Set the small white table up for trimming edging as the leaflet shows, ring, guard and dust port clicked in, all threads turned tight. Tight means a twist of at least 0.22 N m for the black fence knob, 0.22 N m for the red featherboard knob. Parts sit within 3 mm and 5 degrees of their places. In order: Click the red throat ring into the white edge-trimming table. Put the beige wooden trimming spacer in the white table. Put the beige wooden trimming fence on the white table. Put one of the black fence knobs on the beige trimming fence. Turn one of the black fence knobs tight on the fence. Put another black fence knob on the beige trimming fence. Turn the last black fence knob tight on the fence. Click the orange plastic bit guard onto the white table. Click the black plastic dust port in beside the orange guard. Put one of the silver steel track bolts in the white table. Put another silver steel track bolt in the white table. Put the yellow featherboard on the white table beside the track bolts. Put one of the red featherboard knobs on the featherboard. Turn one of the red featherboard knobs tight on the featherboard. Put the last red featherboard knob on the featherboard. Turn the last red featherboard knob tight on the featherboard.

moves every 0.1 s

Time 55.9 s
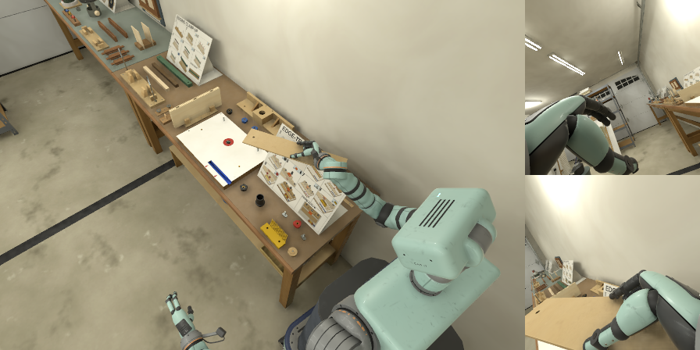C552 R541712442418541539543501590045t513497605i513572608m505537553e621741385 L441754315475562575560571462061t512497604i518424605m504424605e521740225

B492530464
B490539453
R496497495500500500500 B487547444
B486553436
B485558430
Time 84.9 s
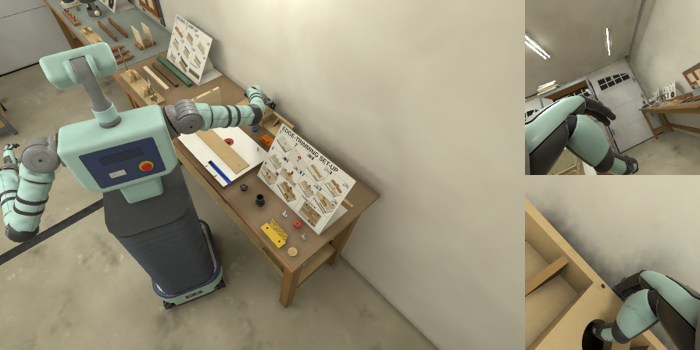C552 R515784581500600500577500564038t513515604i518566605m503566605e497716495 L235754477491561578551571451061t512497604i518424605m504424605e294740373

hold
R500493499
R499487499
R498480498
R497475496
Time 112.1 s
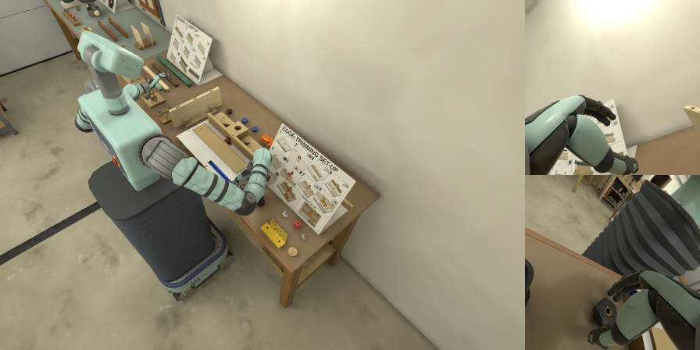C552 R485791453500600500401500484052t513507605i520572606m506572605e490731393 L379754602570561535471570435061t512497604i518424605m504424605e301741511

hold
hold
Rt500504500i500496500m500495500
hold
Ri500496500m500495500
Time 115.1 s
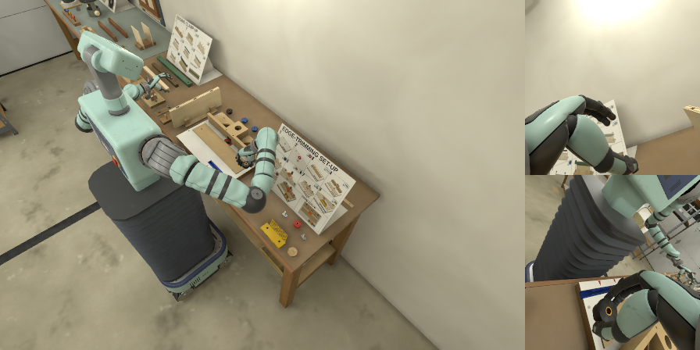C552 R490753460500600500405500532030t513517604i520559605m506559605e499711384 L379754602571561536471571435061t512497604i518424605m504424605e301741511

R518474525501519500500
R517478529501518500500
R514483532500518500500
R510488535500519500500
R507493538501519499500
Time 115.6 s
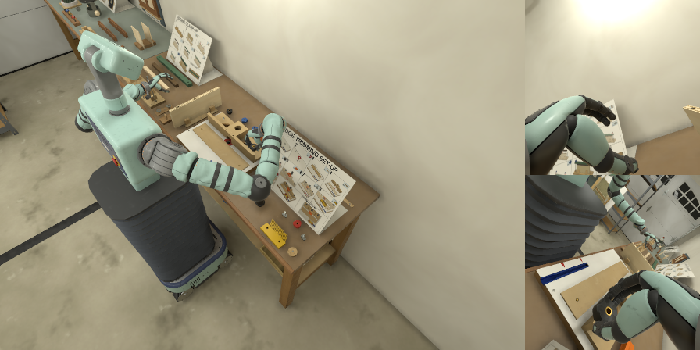C552 R498744475499600499420500560030t513517604i520559605m506559605e503708394 L379754602570561536471570435061t512497604i518424605m504424605e301741512

R505496540501519499500e500508526
R503498541501519500500
R503499541501519499500
R503501539501519499500
R503504536501519499500
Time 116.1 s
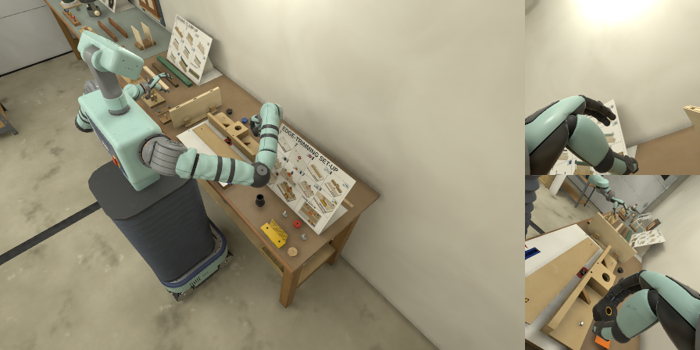C552 R501744500499600499450500586030t513517604i520559605m506559605e503710409 L379754602570561536471570435061t512497604i518424605m504424605e301741511

R502511529501519499500
R501519521501519499500
R501529512501519499500
R500536505501518499500
R499537500501517499500
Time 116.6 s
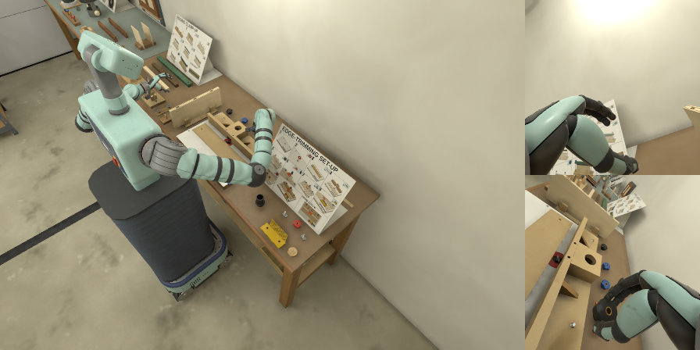C552 R502759509499600500483500598030t513517604i520559605m506559605e500717415 L378754602571561535471570435061t512497604i518424605m504424605e301741511

R499535498501516499500
R499530498500513499500
R499522498500510500500
R500511498
hold
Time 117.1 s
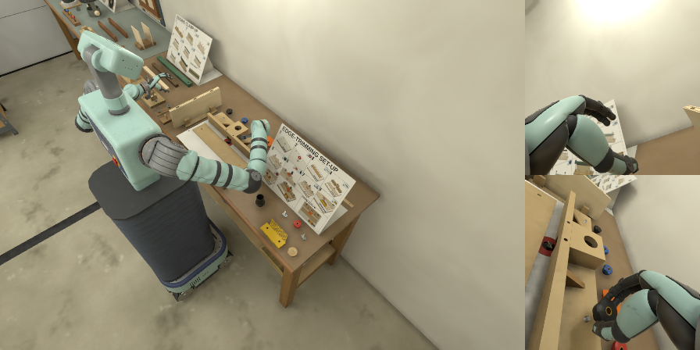C552 R502770509499600500501500600030t513517604i520559605m506559605e496725413 L378754602571561535471570435061t512497604i518424605m504424605e301741511

R499500499500500499500
hold
hold
R500505499
R500511500
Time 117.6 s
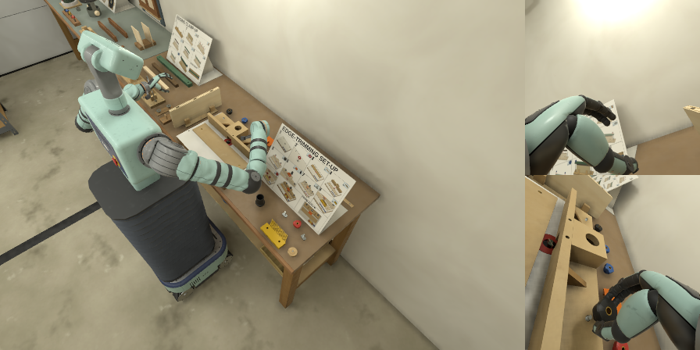C552 R502773509500600500501500600030t513517604i520559605m506559605e495725413 L378754602571561535471571435061t512497604i518424605m504424605e301741511

R500513501
R500512500
R499510499
R499507499
R500504499
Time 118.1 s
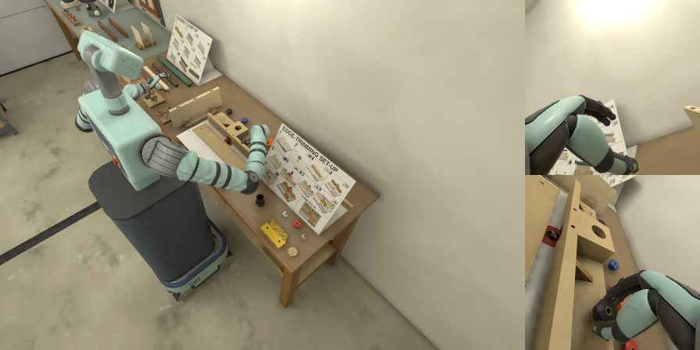C552 R502779509500600500501500600030t513517604i520559605m506559605e493728414 L378754602571561535471570435061t512497604i518424605m504424605e301741511

R500502499
hold
R500500499
hold
hold
R501500499500508500500
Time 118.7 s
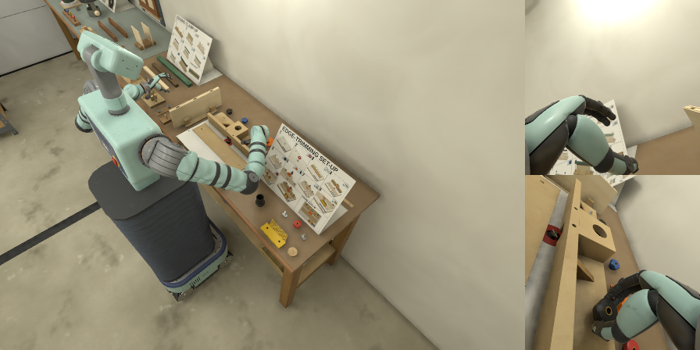C552 R502779509500600500502500600030t514516604i520559605m506559605e493729414 L378754602571561535471571435061t512497604i518424605m504424605e302741511

R501500499500516500500
R501500499500518500500
R501500499500518500500
R501500499500519500500
R501500499500519499500
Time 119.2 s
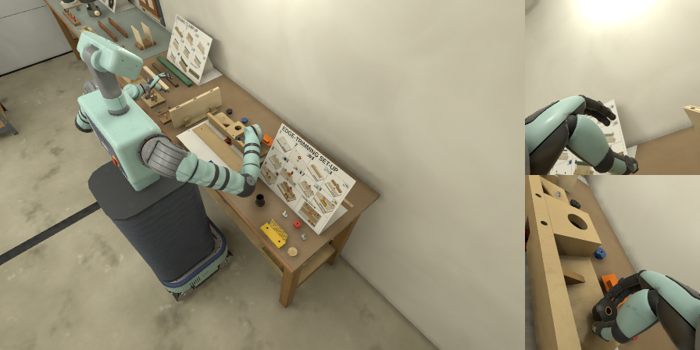C552 R502779509500600500536500593030t514516604i521559605m506558605e490732414 L378754602571561535471571435061t512497604i518424605m504424605e301741511

R501500499500519499500
R501500499501519500500
R501500498501519500500
R501500498500518499500
R501500499500518499500
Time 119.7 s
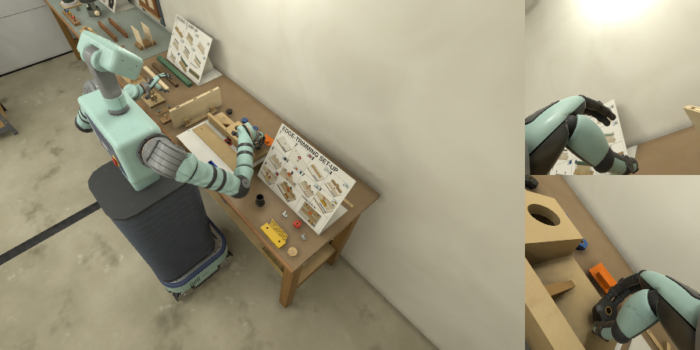C552 R502779509500600501565499576030t514516604i521559605m506558605e484738416 L378754602571561535471571435061t512497604i518424605m504424605e301741511

R501500499500518500500t500510498i499495499m499496499
R501500498500511500500t500504500i500498500m500499500
R502499498500504500500t500499500i500501500m500501500
Ri500501500m500501500
R501500499t500499500i500502500m500502500
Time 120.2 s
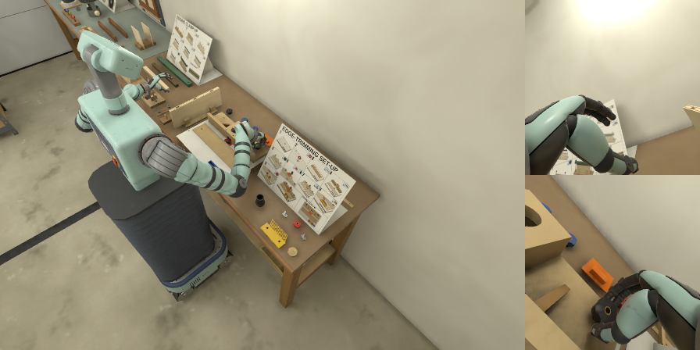C552 R503779509500600500575500566033t513514604i521560605m505559605e481741419 L378754602571561535471570435061t512497604i518424605m504424605e301741511

R500499499t500498500i500503500m500503500
Rt500495500i500507500m500508500
Rt500493500i500508500m500509500
Rt500496500
Rt500499500i499504500
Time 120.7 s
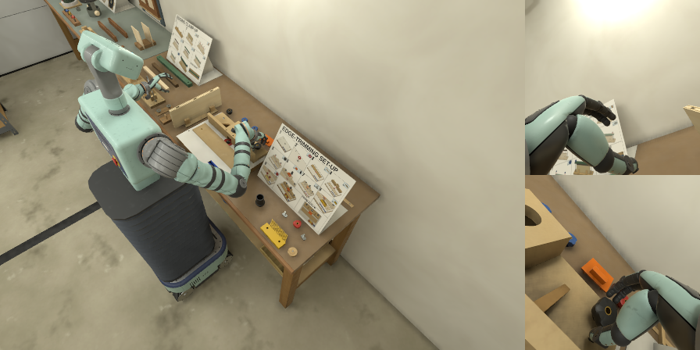C552 R503780509500600500575500566047t513508604i521568605m506568605e481741419 L378754602571561535471570435061t512497604i518424605m504424605e302741511

hold
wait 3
R500497499
R500489499
R500480499
R500477499t499500500
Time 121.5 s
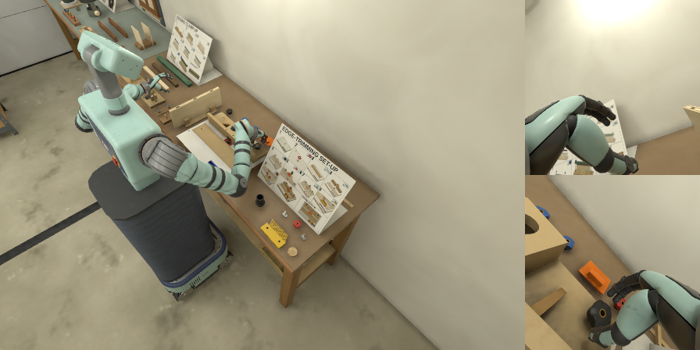C552 R503775509500600501575500566048t513509604i520570605m506569605e481740419 L378754602571561535471570435061t512497604i518424605m504424605e301741511

R500478499
R499486498
hold
hold
R500499499
Rt500501500
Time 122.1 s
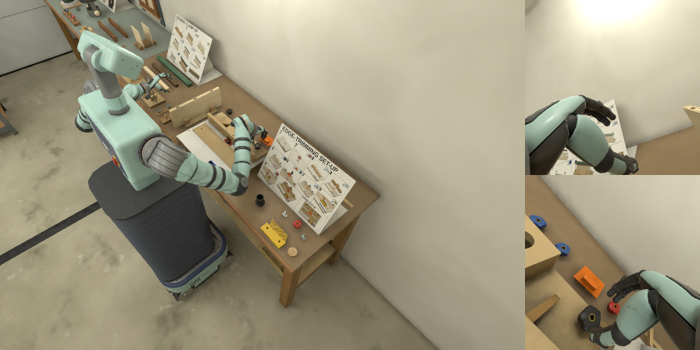C552 R503769509500600500575500566048t512508604i520570605m506569605e482739420 L378754602571561535471570435061t512497604i518424605m504424605e301741511

Rt514508501i501509500m500504501
Rt535524495i502524495m500519502
Rt545543482i502539486m499537496
Rt532557467i502539479m498548484
Rt499560461i500524485m498539480
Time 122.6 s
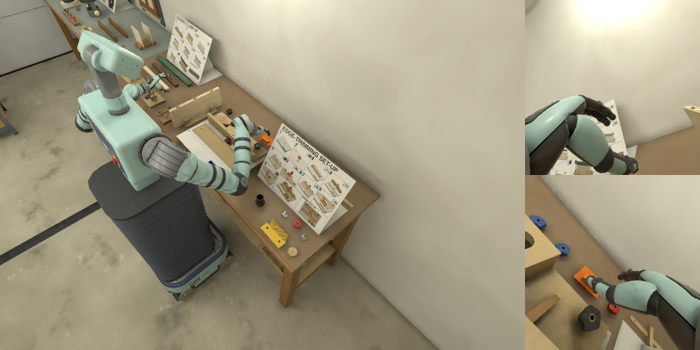C552 R503770509500600500575500566043t563557583i522612590m504614598e482739420 L378754602571561535471570435061t512497604i518424605m504424605e301741511

Rt487541471i500510491
Rt487519487i500505495m500506495
Rt494502500i501500500m500493506
Rt497493509i501491508m500457519
Rt491487514i502484513m500418499
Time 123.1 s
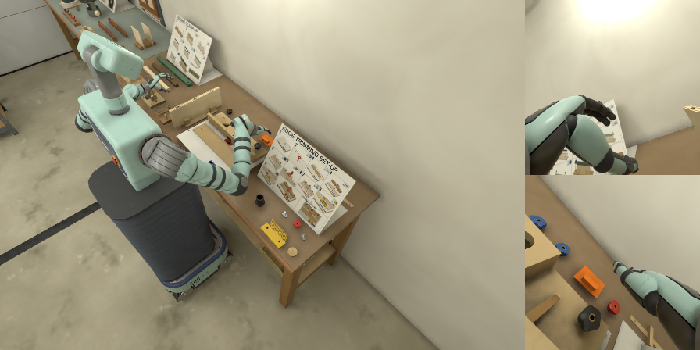C552 R503770509500600500575500566018t548584566i523616587m504613598e482739420 L378754602571561535471570435061t512497604i518424605m504424605e301741511

Rt483483513i502481513m501420464
Rt483486510m502451451
Rt488493503i500492504
Rt495497501i500493503
Rt499498499m500500494
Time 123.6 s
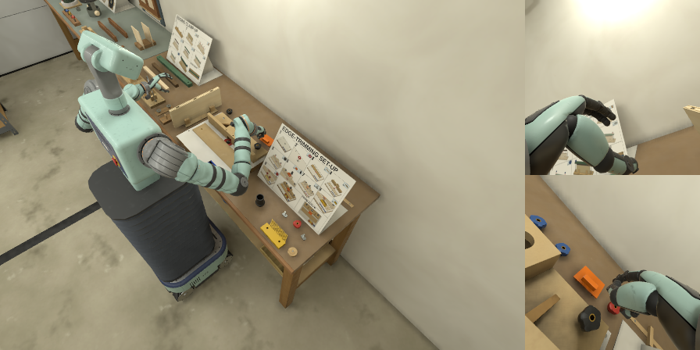C552 R503770509500600500575500566000t528568580i524596600m505533558e482739420 L378754602571561535471570435061t512497604i518424605m504424605e301741511

R500499499500501500500t500498500i500497502m500501496
R496499499500505501500
R492499499499510501500t499499500
R490500499499515502500
R488501500499517502500
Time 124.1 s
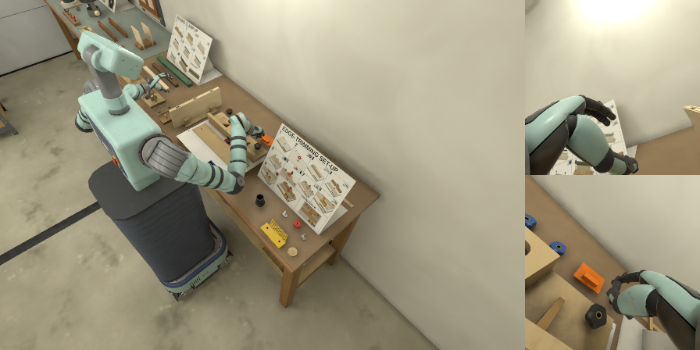C552 R500770509498600500584502555000t528566579i525593602m505534554e478742423 L378754602571561535471570435061t512497604i518424605m504424605e301741511

R486500500499518502500
R487500500500519502500e480508517
R487501500500518502500e486503515
R487500499499518502500e491500515
R487500499499518503500e489500516
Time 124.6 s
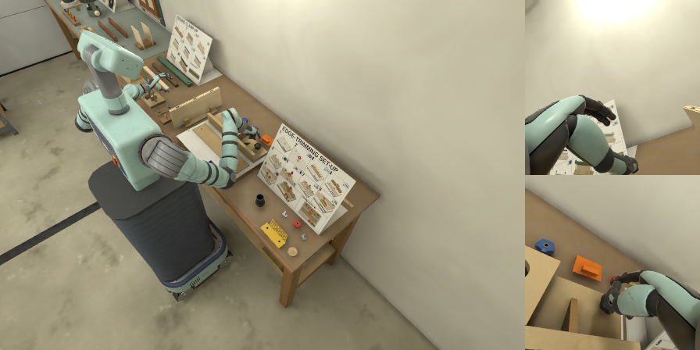C552 R492771510493600500598507519000t527565579i525593602m505534554e469745432 L378754602571561535471570435061t512497604i518424605m504424605e301740511

R487500500499518503500e481503517
R486500500499518502500e474504518
R486501500499518502500e473504518
R487501499499518502500e477501516
R487501499499518502500e483499515
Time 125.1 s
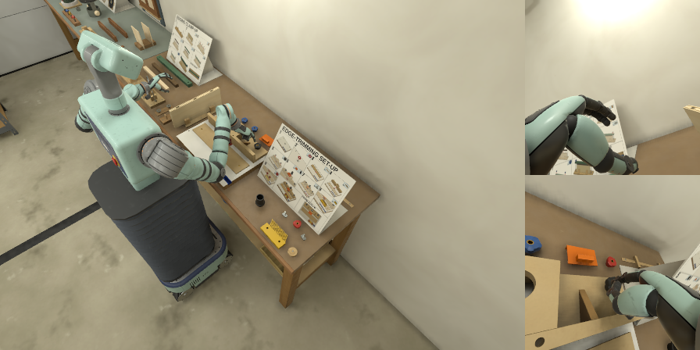C552 R484772511488599503598512485000t527565579i524593602m505534554e457747441 L378754602571561535471570435061t512497604i518424605m504424605e301741511

R489503499499516502500e488498512
R492507499500513502500e492498508
R496510499500508501500e502497502
R500512499e511497498
R501507499e509498498
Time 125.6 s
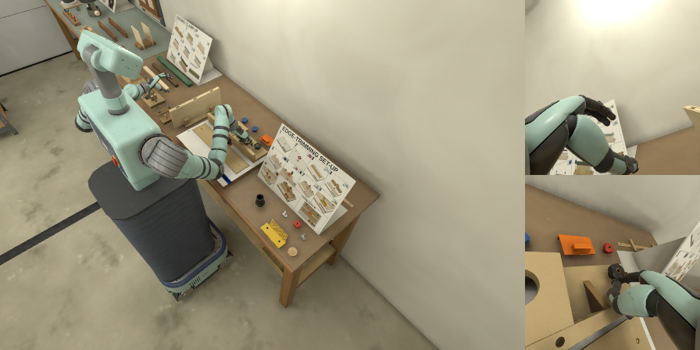C552 R482777511487599504594514469000t527565579i525593602m505534554e456746444 L378754602571561535471570435061t512497604i518424605m504424605e301740511

Re504500499
R500499498
hold
hold
hold
R507499505
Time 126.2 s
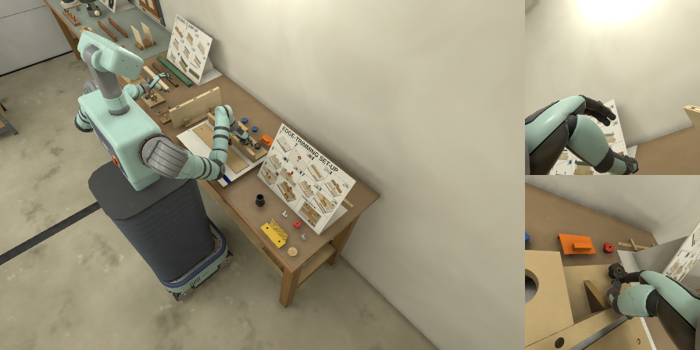C552 R482778511487599504594514469000t527565579i525593602m505534554e457746443 L378754602571561535471570435061t512497604i518424605m504424605e301740512

R514498510
R517498509i500501499
R517498504i501504498
R517499497
R516499491i500509497
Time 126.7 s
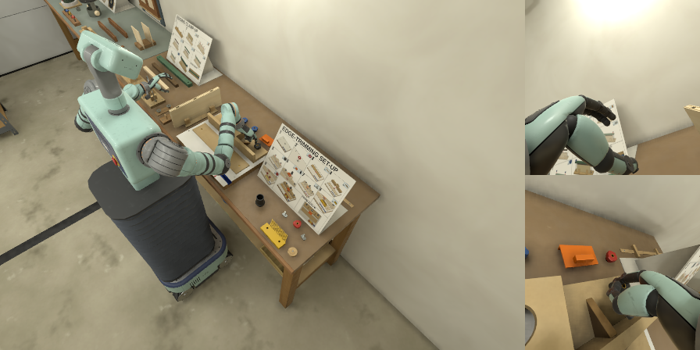C552 R489778515486599504594514470000t527565579i526584604m505534554e463741446 L378754603571561535471570435061t512497604i518424605m504424605e301740512

R513499486i499510497
R508499482i497508497e504505488
R501498480i495506498e499508487
R493498482i495502499e492510490
R488499488i495499501e489510494
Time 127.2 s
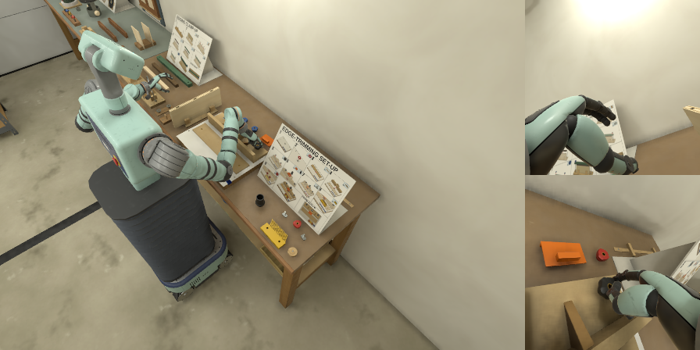C552 R492778507486599504594514470000t527565579i526598599m505534554e464744439 L379754602571561535471571435061t512497604i518424605m504424605e301741511

R485499494i495497501e487507498
R485499500i496496502e488504502
R486499505i498496502e491501506
R489499509i501496502
R493499513i503497502
